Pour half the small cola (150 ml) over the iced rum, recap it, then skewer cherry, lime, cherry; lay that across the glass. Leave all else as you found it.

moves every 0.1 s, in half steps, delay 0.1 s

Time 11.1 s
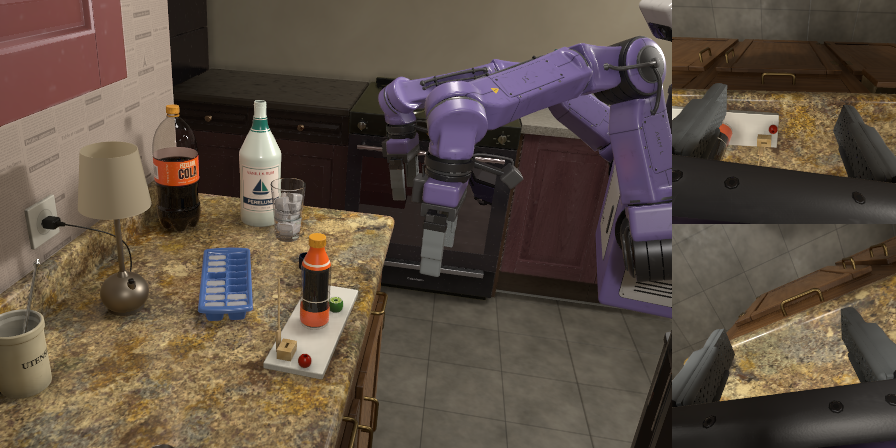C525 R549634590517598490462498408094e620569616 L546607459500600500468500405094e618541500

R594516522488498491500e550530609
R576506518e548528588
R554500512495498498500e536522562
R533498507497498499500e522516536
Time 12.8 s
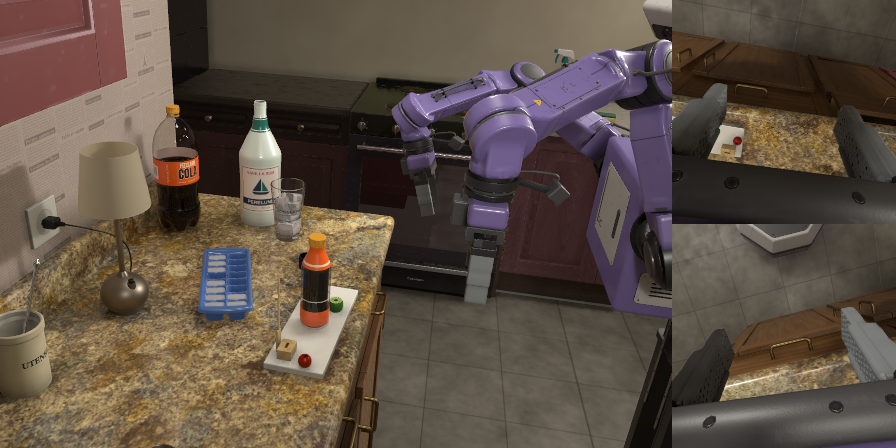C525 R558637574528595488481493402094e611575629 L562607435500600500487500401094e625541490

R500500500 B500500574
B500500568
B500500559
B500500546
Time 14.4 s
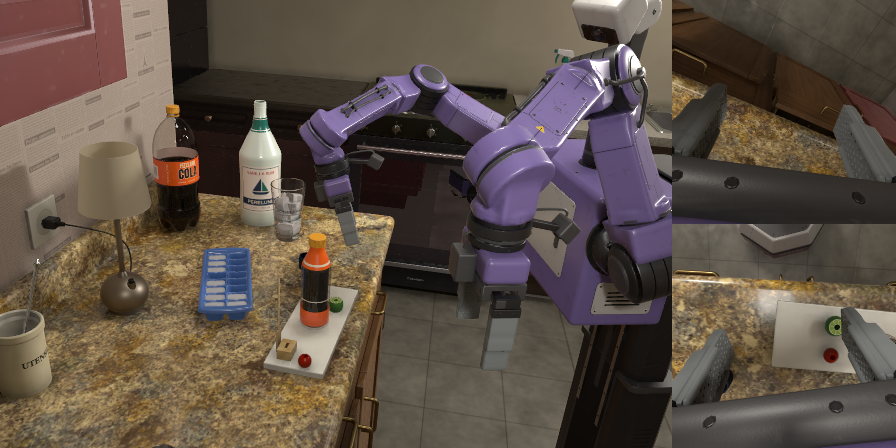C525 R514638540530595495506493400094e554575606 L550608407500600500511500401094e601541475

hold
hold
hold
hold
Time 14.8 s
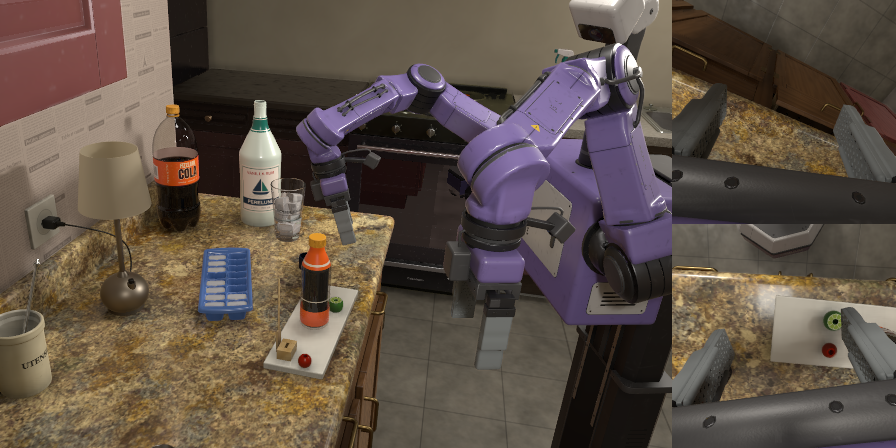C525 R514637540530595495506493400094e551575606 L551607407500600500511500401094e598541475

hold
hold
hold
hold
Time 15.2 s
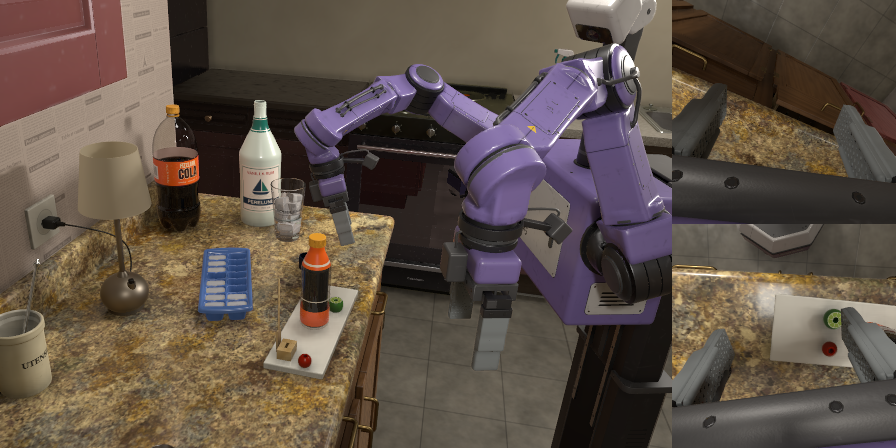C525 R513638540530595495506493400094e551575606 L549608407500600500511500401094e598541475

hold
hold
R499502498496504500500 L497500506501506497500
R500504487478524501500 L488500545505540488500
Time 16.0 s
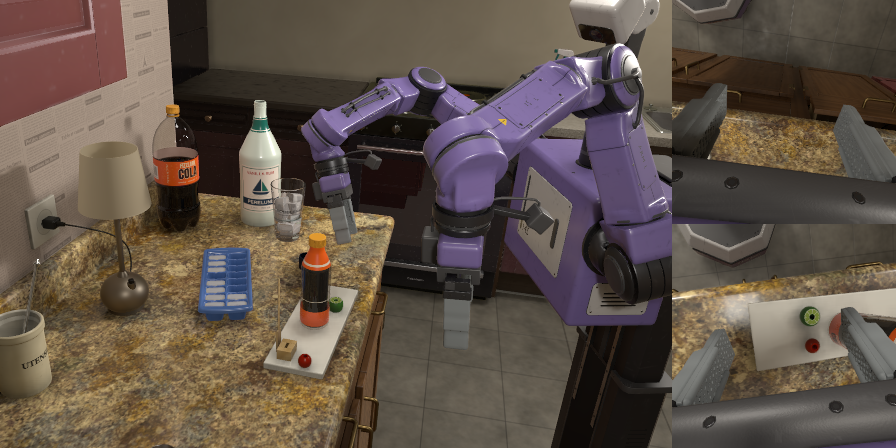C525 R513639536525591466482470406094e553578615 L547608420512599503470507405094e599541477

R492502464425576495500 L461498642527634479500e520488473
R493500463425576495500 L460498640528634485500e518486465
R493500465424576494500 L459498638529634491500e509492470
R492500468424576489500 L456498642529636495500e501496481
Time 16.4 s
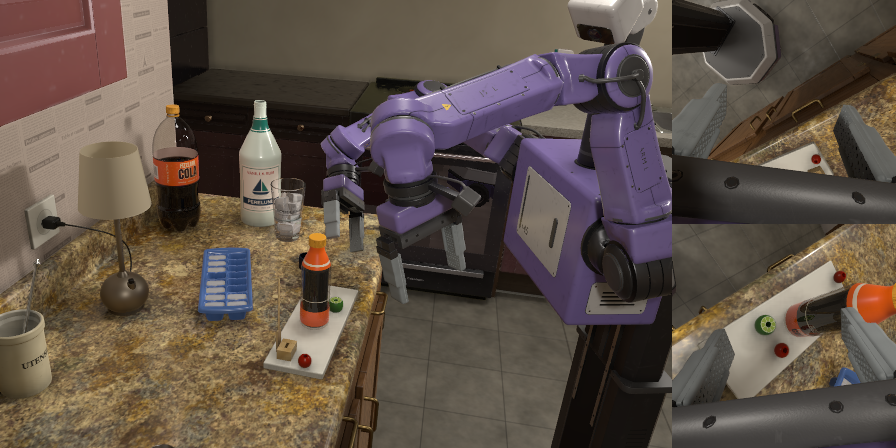C525 R512639530503567426448438442094e561589633 L540608443527596502415525453094e601540475

R490502473424576486500 L453498644530636502500e494500489
R488502474424576482500 L450500643531636506500e491502487
R488506477427578478500 L448500640529634512500e486502471
R488510477427580471500 L447500638527634517500
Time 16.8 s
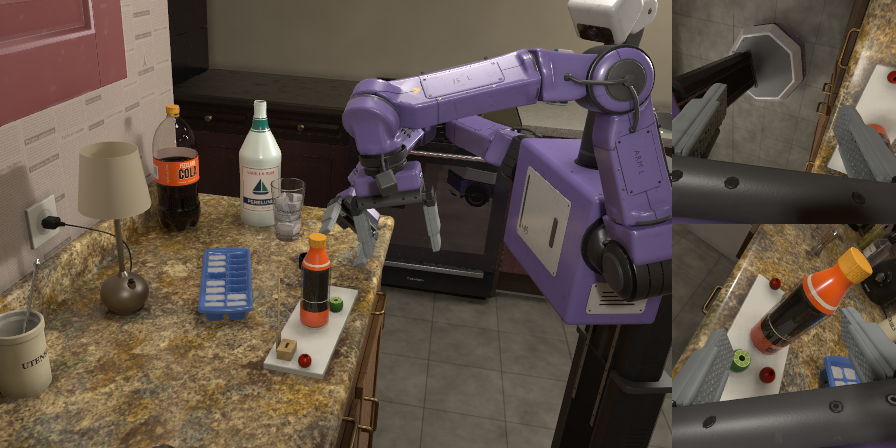C525 R510639525472532410429430497094e569600643 L532607466526596496408526529094e601540472

R489516479431582465500 L447498638526632522500
R492522477434582454500 L447496641525630530500
R496530475437580443500 L447496641522628536500
R501544468448572426500 L444494640518626542500e492502498
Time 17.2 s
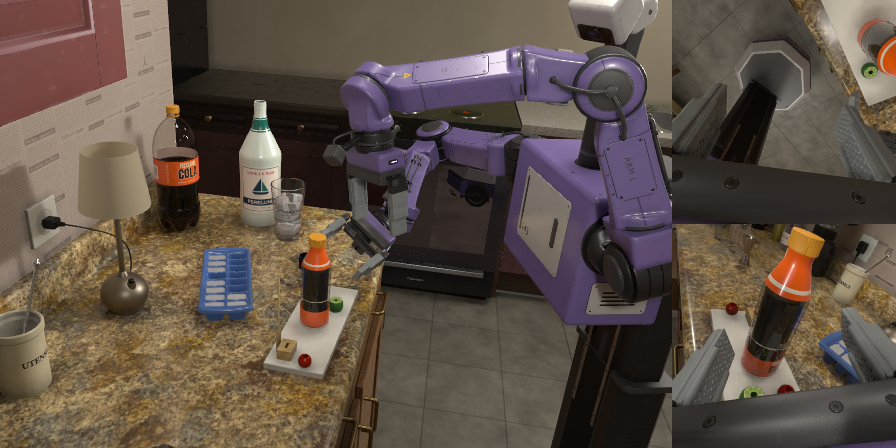C525 R508642521437509423428455553094e569616642 L524607489510599496451509587094e598541468

R508554459460558417500 L445494637516622546500e490504494
R510544467475536434500 L445494637512620552500e474510469
R509528479488518461500 L449492632511610553500e457518441
L464490597509578543500e460518442
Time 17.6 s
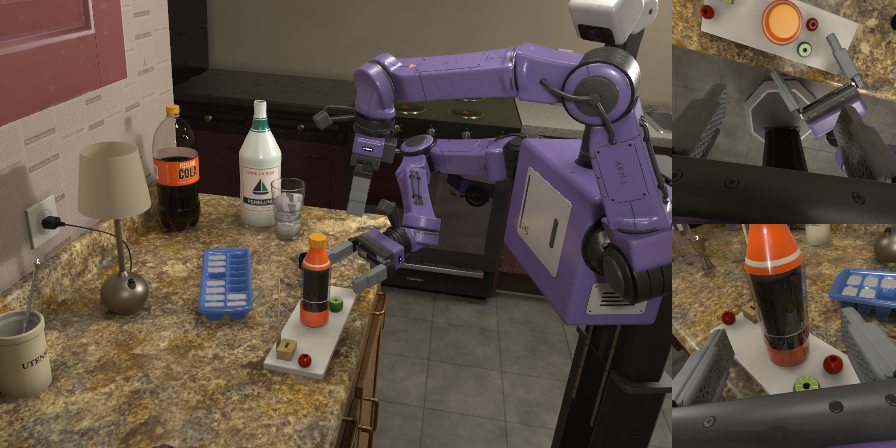C525 R509649516422524442440498580094e559623631 L515606511485599505517498598094e596541467

L479492554507542526500
hold
L498498505502504504500
hold
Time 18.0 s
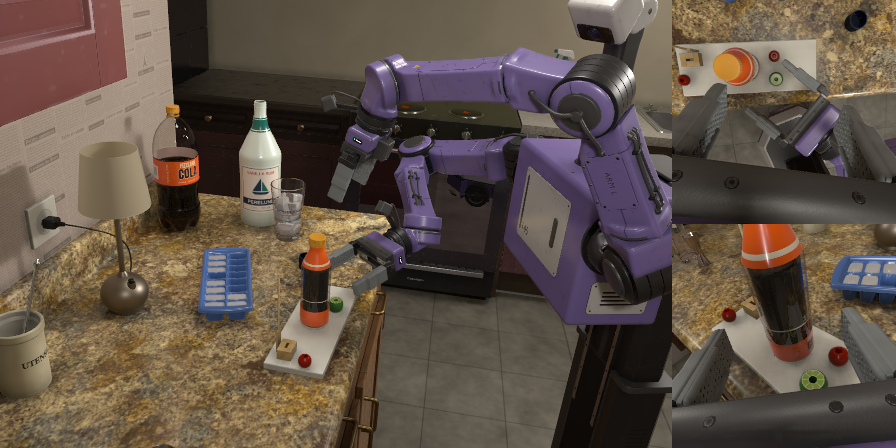C525 R509650515422526443441500581094e557623630 L511605520473595514543499590094e591544460

hold
hold
R472512481
R448524462
R432530450 L499500498
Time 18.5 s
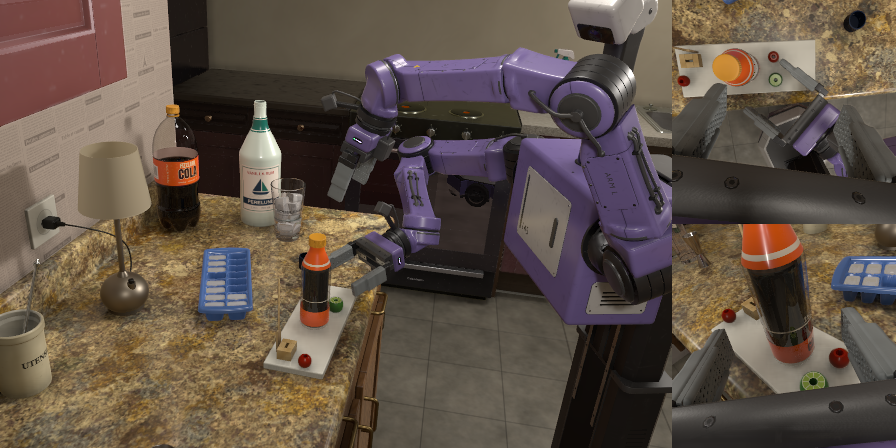C525 R508651514422526443441500580094e557623629 L511605521472595514543499590094e591544460

R435528451
R440522457
R448516462
R463510474
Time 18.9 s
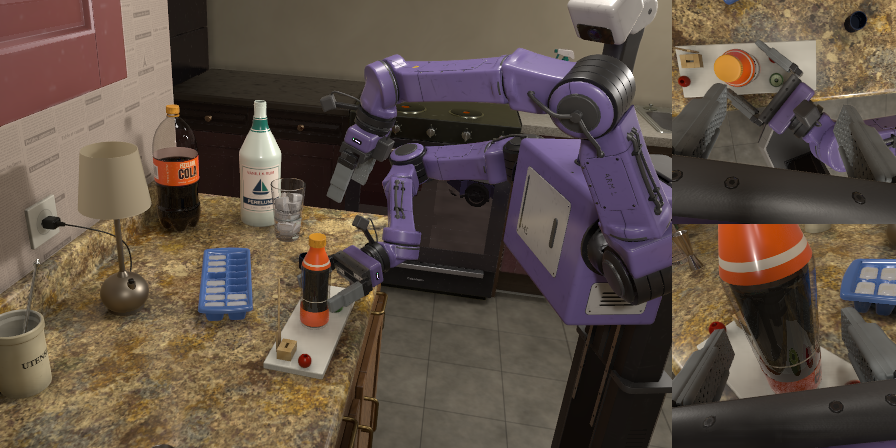C525 R497655506422526443441500580094e552626620 L511605520473595514543499590094e591544460

hold
R493502495
hold
hold
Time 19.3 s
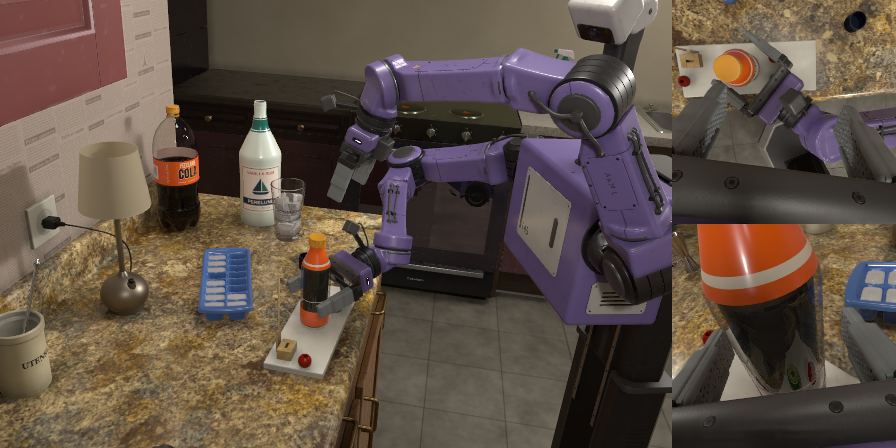C525 R493656503422526443441500580094e550626616 L511605520473595514543499590094e591544460

R500500500500500500494
hold
R500500500500500500494
hold
R500500500500500500494
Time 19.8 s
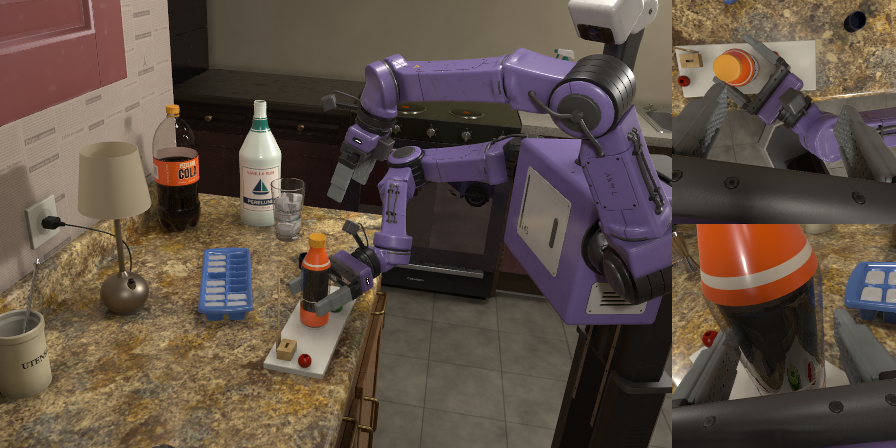C525 R493656503422526443441500580082e550626616 L511605520473595514543499590094e591544460

hold
R500500500500500500494
hold
R500500500500500500494
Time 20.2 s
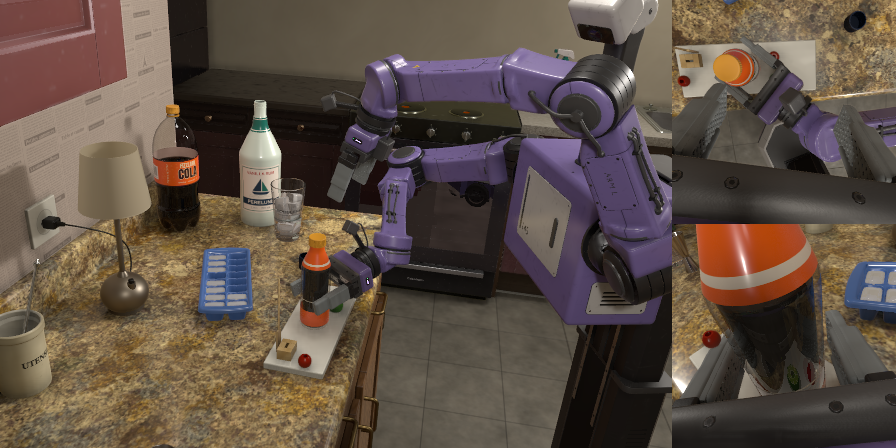C525 R493656503422526443441500580070e550626616 L511605520473595514543499590094e591544460

hold
R500500500500500500494
hold
R500500500500500500494
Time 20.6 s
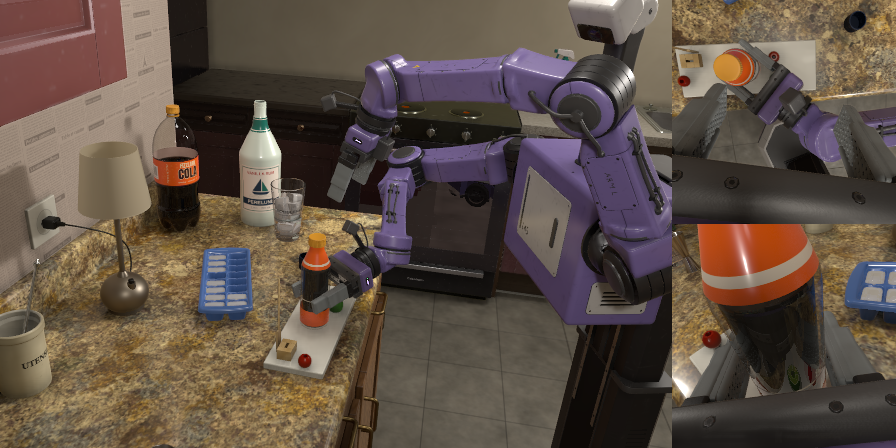C525 R493656503422526443441500580060e550626616 L511605520473595514543499590094e591544460

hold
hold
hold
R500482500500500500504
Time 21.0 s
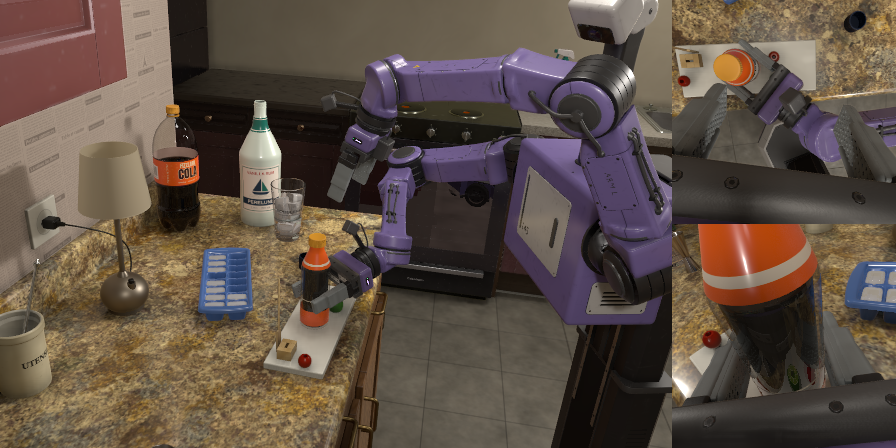C525 R493656503422526443441500580059e550626616 L511605520473595514543499590094e591544460

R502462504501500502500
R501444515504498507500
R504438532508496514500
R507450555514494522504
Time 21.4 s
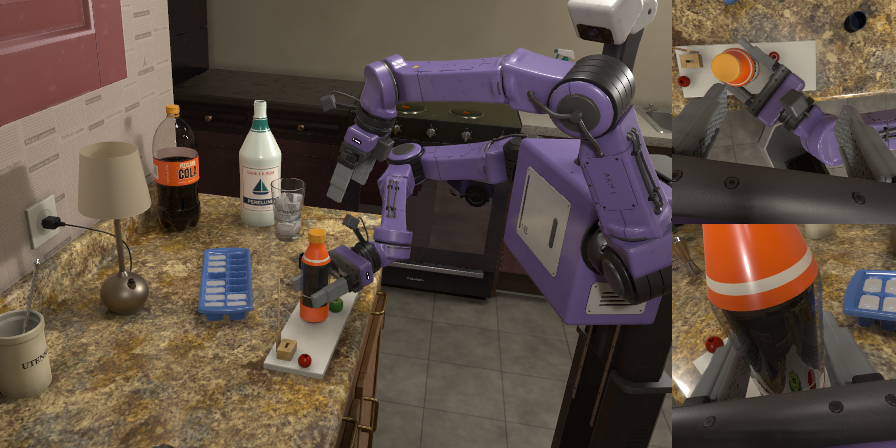C525 R493652504422525442440499580060e549624617 L511605520473595514543499590094e591544460

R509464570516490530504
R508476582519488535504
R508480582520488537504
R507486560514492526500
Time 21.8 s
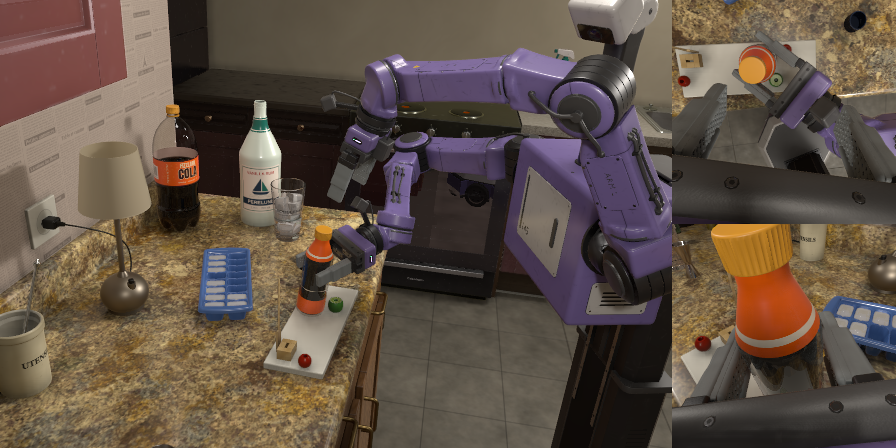C525 R494645514422519441438484577059e555619627 L511605520473595514543499590094e591544460

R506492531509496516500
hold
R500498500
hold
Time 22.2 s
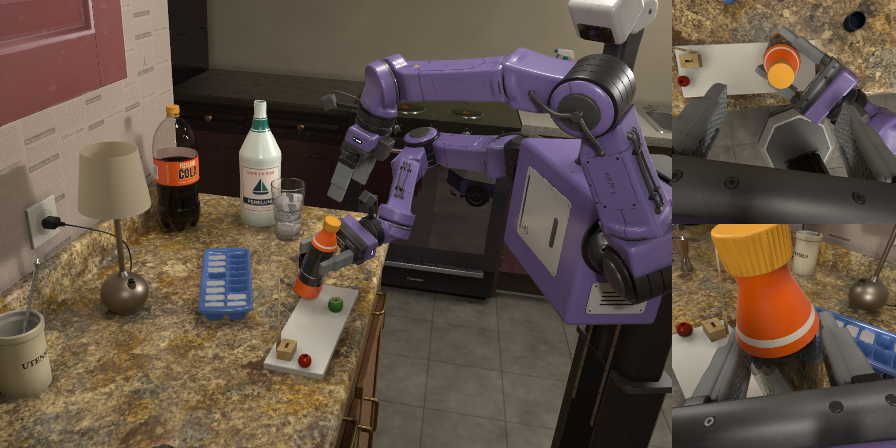C525 R495644522422513439438471573058e560619634 L511605520473595514543499590094e591544460

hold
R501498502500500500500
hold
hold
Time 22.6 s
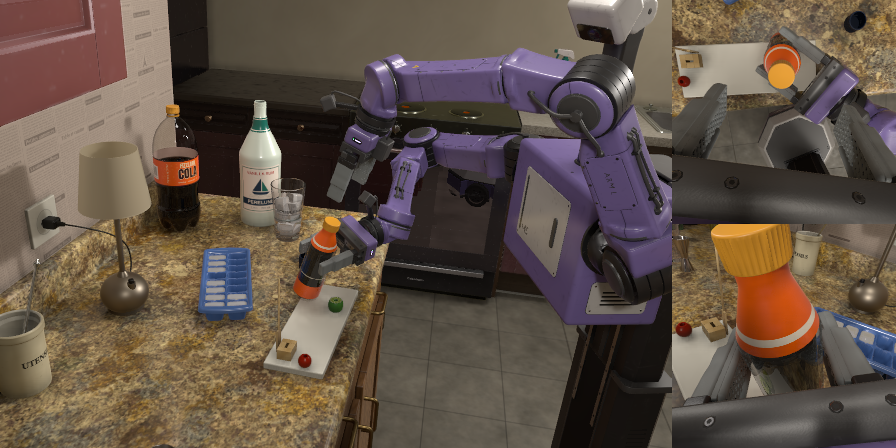C525 R495644522422513439438471573058e560619634 L511605520473595514543499590094e591544460

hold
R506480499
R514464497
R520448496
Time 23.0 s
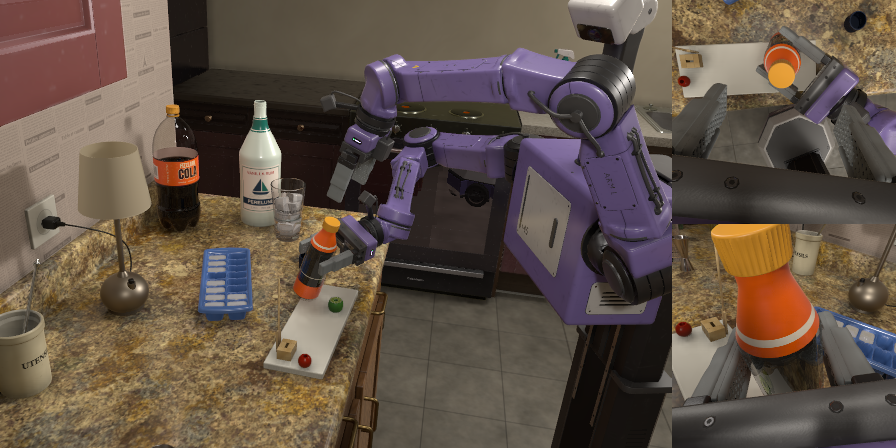C525 R495643522422514439438471573058e560618634 L511605520473595514543499590094e591544460

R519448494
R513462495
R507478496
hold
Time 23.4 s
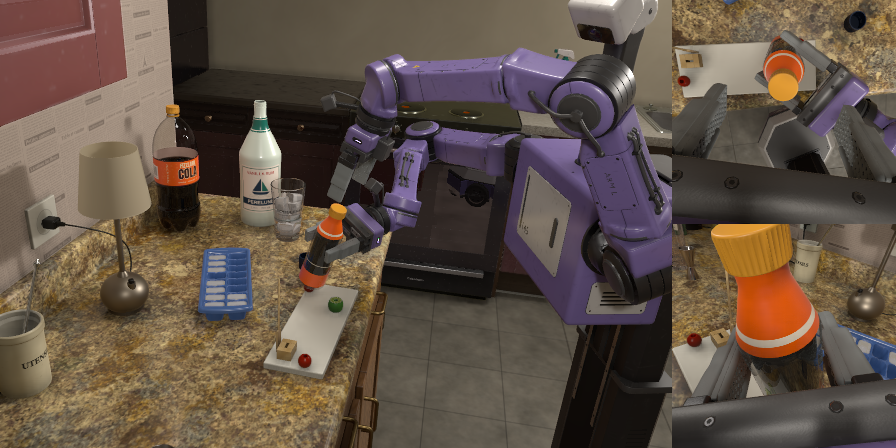C525 R498635521422514439438471573058e560614635 L511605520473595514543499590094e591544460

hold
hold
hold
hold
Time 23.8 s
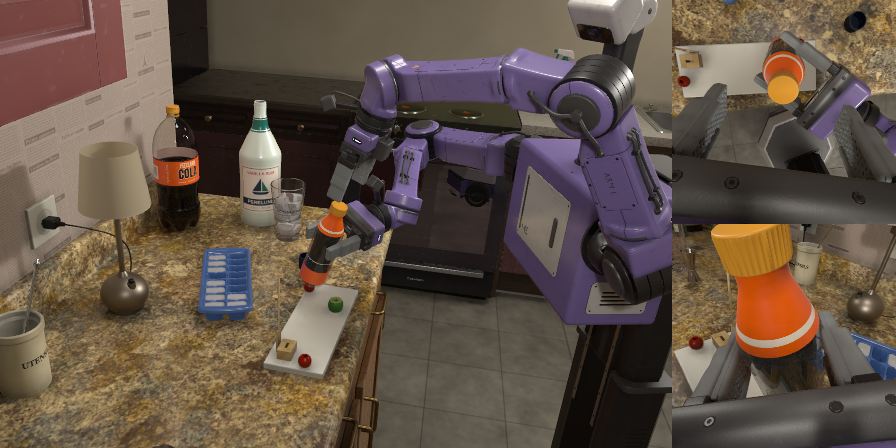C525 R498635521422514439438472573058e560614635 L511605520473595514543499590094e591544460

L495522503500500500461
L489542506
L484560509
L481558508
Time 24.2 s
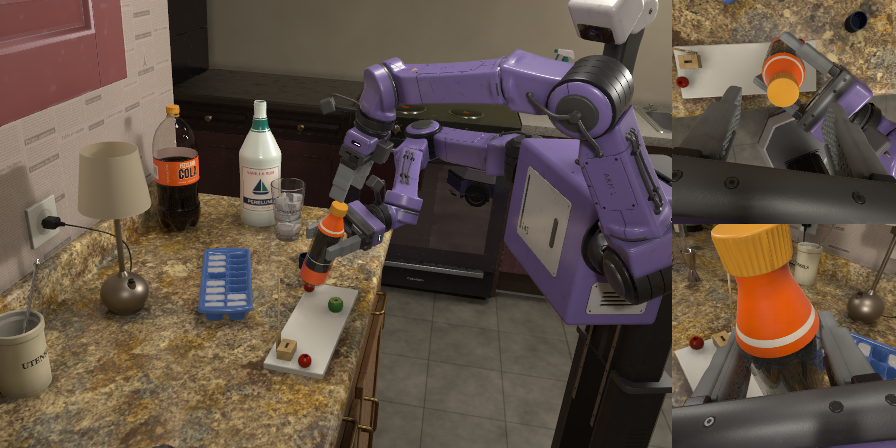C525 R498635521422514439438471573058e560614635 L510609521473595514543499590055e589545461

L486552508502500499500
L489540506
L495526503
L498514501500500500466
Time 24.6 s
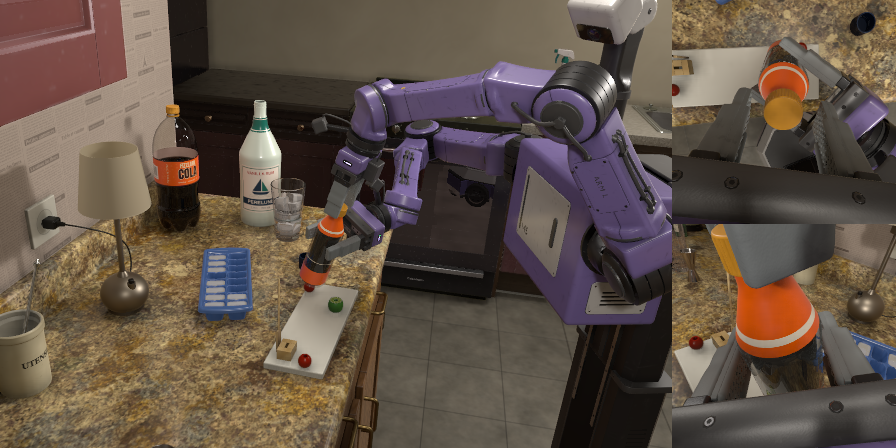C525 R498635521422514439438472573058e560614635 L507618522473595514543498590055e585547462

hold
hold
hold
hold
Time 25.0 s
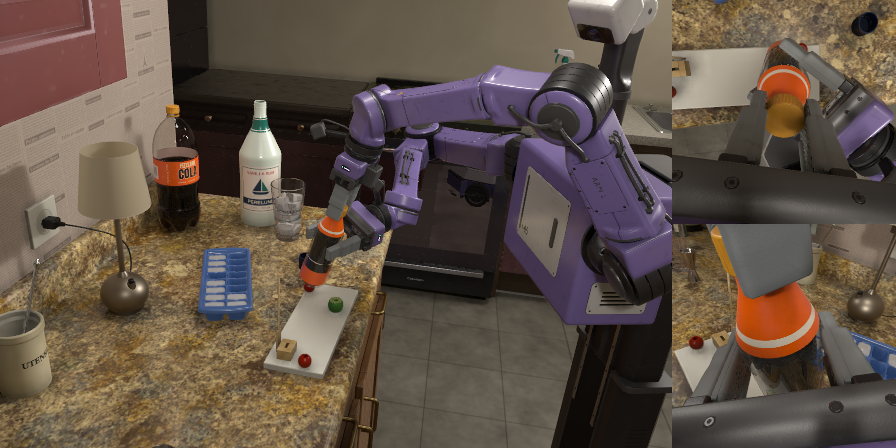C525 R498635521422514439438472573058e560614635 L507619522473595514542498591031e585547462

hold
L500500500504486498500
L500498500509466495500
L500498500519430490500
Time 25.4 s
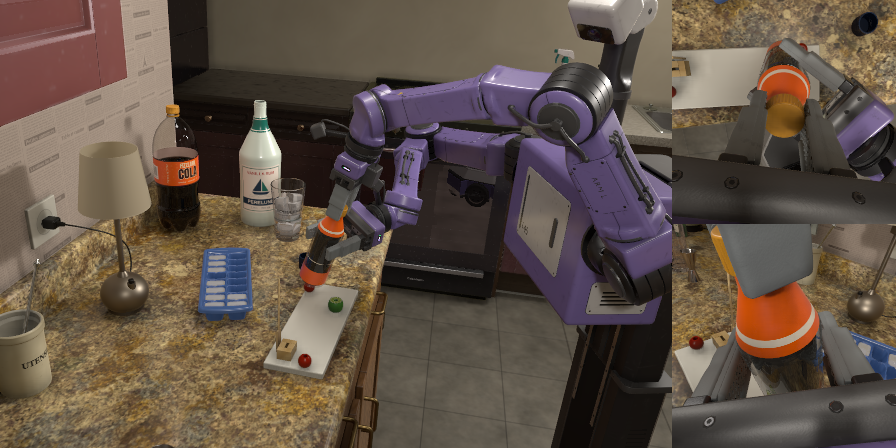C525 R498635521422514439438472573058e560614635 L507619522473595514542498591031e585547462

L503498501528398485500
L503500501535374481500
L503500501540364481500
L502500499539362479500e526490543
